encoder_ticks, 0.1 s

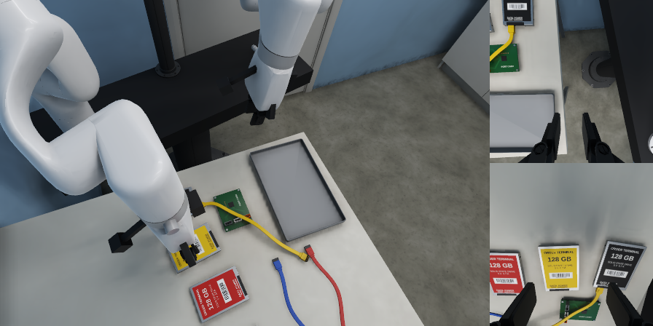R joints -48 5 60 122 -1 55 108, 519 -232 70, 0 6 -100, -100 10 1, 89. L joints 30 -12 8 131 14 57 -74, 370 40 119, -4 -19 -98, -97 25 -1, 30. Camera 721 -250 645, -40 31 -86, 54 84 5
1500,2104,2727,3439,2039,2670,3272,89,2389,1908,2140,3540,2206,2695,1211,30

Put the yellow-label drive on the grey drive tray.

1554,2187,2710,3390,1911,2684,3354,89,2374,1808,2145,3588,2129,2779,1240,30
